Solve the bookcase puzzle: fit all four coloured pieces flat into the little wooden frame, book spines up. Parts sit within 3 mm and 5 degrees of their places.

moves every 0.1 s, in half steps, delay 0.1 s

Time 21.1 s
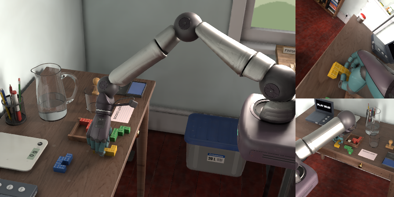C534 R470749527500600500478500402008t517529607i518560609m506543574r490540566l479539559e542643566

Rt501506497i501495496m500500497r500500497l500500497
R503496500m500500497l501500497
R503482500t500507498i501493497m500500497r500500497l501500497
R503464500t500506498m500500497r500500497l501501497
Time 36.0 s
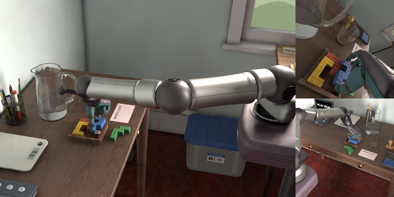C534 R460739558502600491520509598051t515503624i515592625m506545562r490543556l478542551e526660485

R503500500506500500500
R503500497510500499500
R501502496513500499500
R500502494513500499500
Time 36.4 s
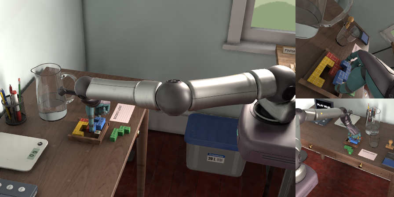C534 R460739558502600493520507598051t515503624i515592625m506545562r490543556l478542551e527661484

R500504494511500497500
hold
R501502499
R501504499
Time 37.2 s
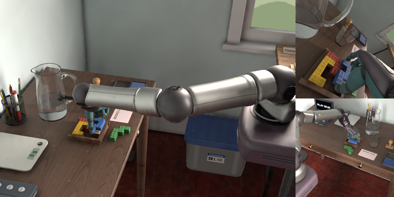C534 R460740557503600500520499598051t515503624i515592625m506545562r490543556l478542551e527665482

R504504501
hold
hold
hold
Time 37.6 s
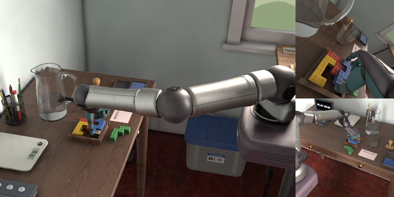C534 R460742557503600500520500598051t516503624i515592625m506545562r490543556l478542551e527665482

Rt500510501i500489501
R501496501t500503500i500496500
R501492501t500499500i500501500
R501488501t500497500i500503500
R501484501t500496500i500505500
R503478500
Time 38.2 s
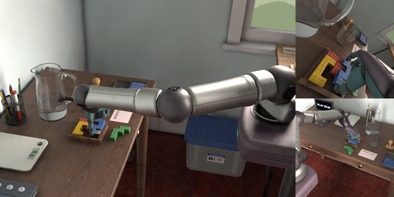C534 R460741557503600500520500598054t516501624i515594625m506545562r490543556l478542551e527665482

R503468500t499497500i500501500m500499504r500498504l500500502
R503458500m500499506r500499503l500499503
R501464501m500500507r500498507l501498506
R503476503m500500506
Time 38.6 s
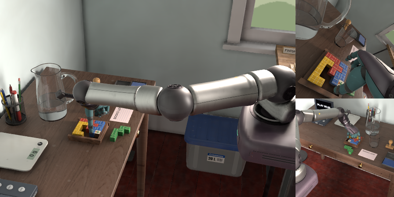C534 R460737557503600500520500598059t515497624i515597625m506544566r490542559l478541553e527662482

Rm500500505r500500504l500500503
Rm500500504r500500502l500500502
Rr500500502l500500502
hold
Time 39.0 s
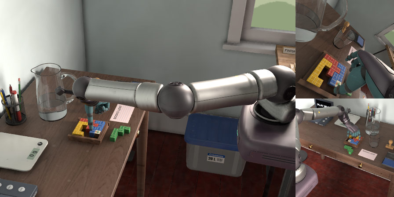C534 R460734557503600500520500598059t515496624i515597625m506544574r490541565l478540558e528661481

R506498500t500506500i500493500e501506496
R523500500t501510496i500487491e509504480
R550502499500500503500t500512490i500488489
R586508500500502503500t500513484i500490484
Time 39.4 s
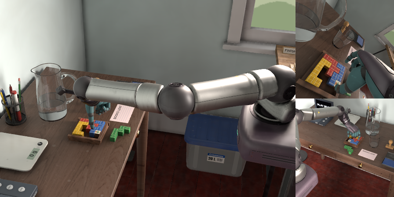C534 R462734557503600500520500598045t516505622i515585621m506544574r490541565l478540559e528661481

R617514500500502506500t501509494i500498500
R626526500t499505498i500494497m500500498r500500498l501500499
R615536500501502504500t499499498i500500499m500499500r500500501l500499500
R581540503t499501497i500497497m500499500r500499500
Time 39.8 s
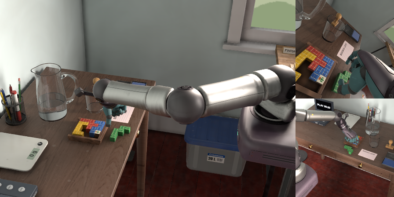C534 R478737557501600500520500598030t515516613i515578613m506544573r490541565l479540559e533657471

R547538502t500505497i500497499m500500497r500500498l500500498
R523526503t501507499i501494499m500500497l501501497
Rm500500497r500500497e501514496
Rt500502499i500497499m500500497r500500497l501501498
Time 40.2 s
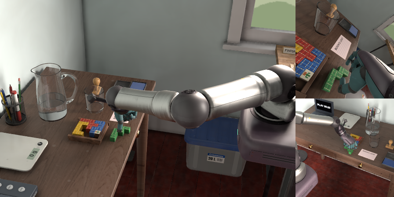C534 R486743557500600500521500598023t515520610i516574611m506543571r490541563l479540557e536658466

R503500500t500494497i500505497m500500504r500500502l500499503
Rr500500502l500499503
hold
R501500501r500500502l500500501
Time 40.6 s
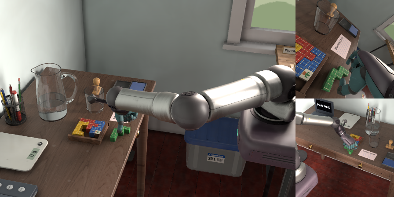C534 R486743557500600500521500598030t516516607i516577608m506543574r490540564l479539559e536659466

R501512501i500501500l500500501
R503526500
R503532500
R503528500
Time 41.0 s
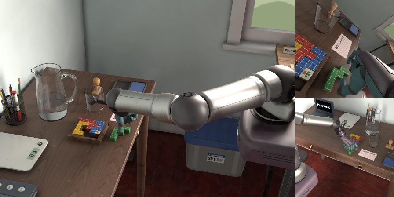C534 R486746557500600500521500598030t516516607i516578608m506543574r490540566l479539560e535660466

R501518501
R501512501
hold
hold
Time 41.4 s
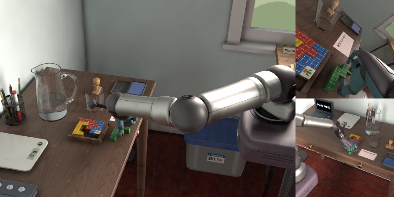C534 R486749557500600500521500598030t516516607i516578608m506543574r490540566l479539560e535662467

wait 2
Rt501505499i501495500
hold
Ri500495500
Rt500503500i500495500
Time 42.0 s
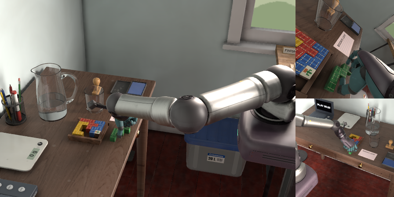C534 R486749557500600500521500598025t516519606i517575608m506543574r490540566l479539560e535662467

Ri500495500
Rt500499500i500499499
Rt500502499i500497498m500500498r500500499l500500499
Rt500506499i501495498m500500497r500500497l501500497
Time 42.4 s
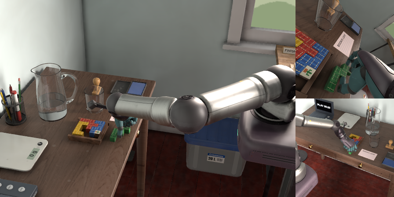C534 R486749557500600500521500598023t516520606i517571608m506543574r490540566l479539560e535662467

R501490501m500500497
R501476501t501507498i501493498m500500497r500500497l501501497
R503458503i501492498m500500497r500500497l501501497
R504446501t501507498m500500497
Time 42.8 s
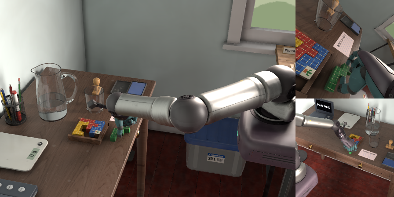C534 R486748557500600500521500598021t516521606i517571607m506543571r490540562l479539556e535661467

R497442500499492501500m500500497r500500497l500500498
R483446497499476501500e509460494
R466458497500456500500m500500497r500501497l500500498
R451472495500434500500
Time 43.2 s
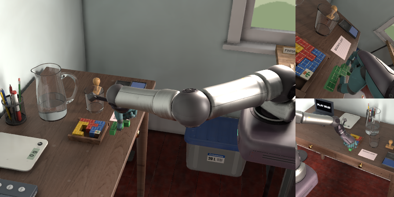C534 R485740557500600500518500598021t517521606i517571608m506543567r491540559l479540554e536655466

R438484493500418500500t500507498m500500497r499501498l500501498
R431492492500406500500
R427498490500402500500
R425498492500400500500m500501499r500502499l500501499
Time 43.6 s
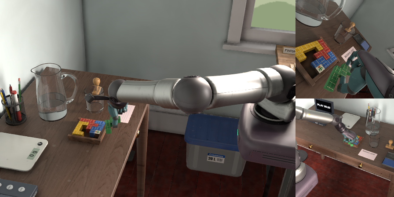C534 R476737556501600499479501598021t517521607i517571608m506543564r490541557l479541551e536645469

R425498492500402503500
R425496492500404503500
R429494490499408504500
R431492492500412503500
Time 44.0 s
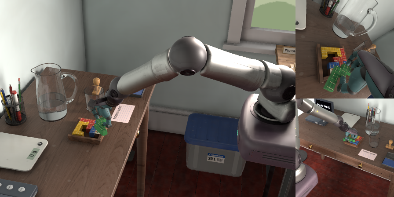C534 R464738554502600500428502569022t517521607i517571608m506544563r490543556l478542551e533623499

R436492492499420504500
R444498494499430504500
R455506497499446504500
R469512500499462504500
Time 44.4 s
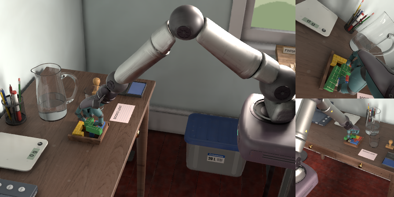C534 R455738553502600500407501537022t517521607i517571608m506544563r490543556l478542551e535619522

R483514500
R494510500499490501500
hold
hold
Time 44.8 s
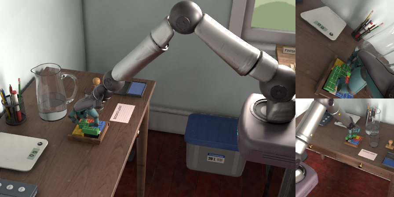C534 R451739552500600500402500521022t517521607i517571608m506544563r490543556l478542551e536622534

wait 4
R503500500
hold
hold
R503502500499498501500
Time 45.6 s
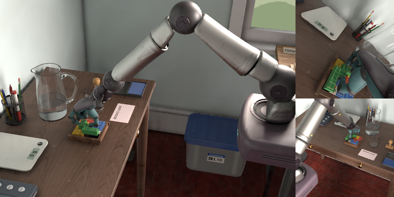C534 R451740552500600500402500521022t517521607i517571608m506544563r490543556l478542551e536622535

R503504500497498500500
R504506501
R501506501497498500500
R503506500
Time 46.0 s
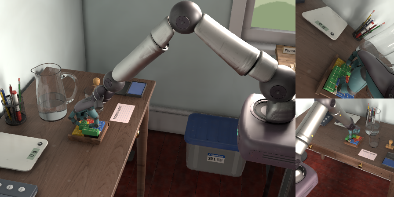C534 R451741552500600499402500520022t517521607i517571608m506544563r490543556l478542550e536623537

R503508500
R501508501
R500508503
R500506503
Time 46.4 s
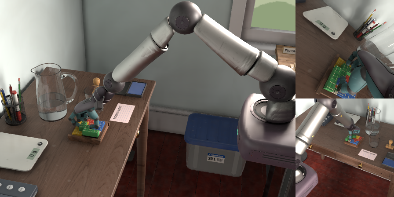C534 R451742552500600498402500519021t517521607i517571608m506544563r490543556l478542550e536624538

hold
R501504501
R501506501
R503508500
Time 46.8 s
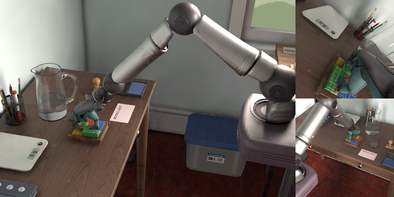C534 R451743553500600498402500519021t517521607i517571608m506544563r490543556l478542550e535625539

R503508500
R503506497
hold
hold
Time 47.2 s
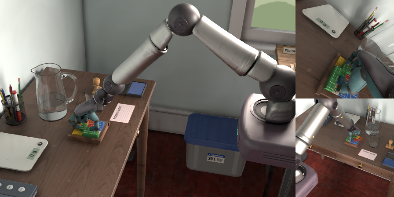C534 R451745553500600498402500519021t517521607i517571608m506544563r490543556l478542550e535626539

hold
Rt499505498i501494498
R503496500t500502500i500498500
Rt500499500i500501500
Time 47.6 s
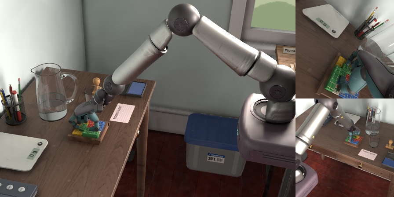C534 R451745553500600498402500519021t517522606i517572608m506544563r490543556l478542550e535626539

R503492500t500496500i500503500
R503480500t499495500i500505499
R503462503t499489509i498515513m500499505r500498504l500499503
R504434507t499488515i498515516m500500506r500499504
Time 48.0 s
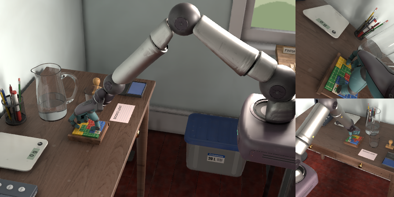C534 R451743552500600498402500519028t516517607i516577608m506544563r490543556l478542551e535625539

R508410511i499509511m500500506r500498507l501498506
R514390520503500500500t499496506m500500506l500499503
R518382527m500499505r500500504
R521390530r500500502l500500502
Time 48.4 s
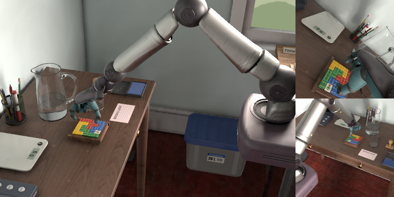C534 R452730554500600499402500519045t515506622i515589623m506544572r490540563l478540556e539617537

R521404530t500498501m500500502r500500502
R518428524
R514448517t500499500r500500501l501500502
R508470511t499500500r500500501
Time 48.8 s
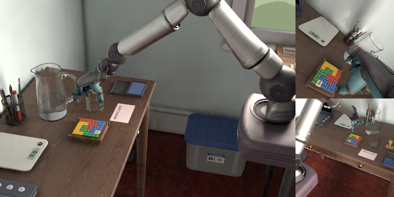C534 R455716559500600499402500519047t515505623i515589623m506543574r490540565l478539558e547608535

hold
hold
R501496501t501500500
hold
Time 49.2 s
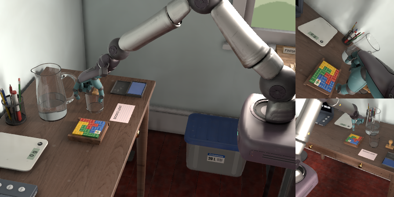C534 R455713560500600499402500519046t514505623i515589623m506543574r490540566l479539559e548606535

hold
R503498500
hold
Rt498500500
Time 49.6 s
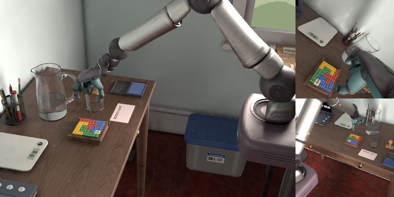C534 R455713560500600499402500519046t515505623i515589623m506543574r490540566l479539559e548606535

hold
Rt499500500
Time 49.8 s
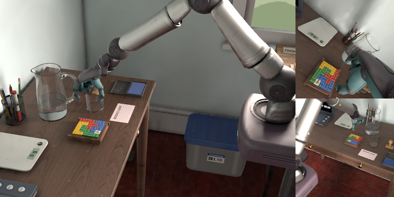C534 R455713560500600499402500519046t514505623i515589623m506543574r490540566l479539559e548606535

done
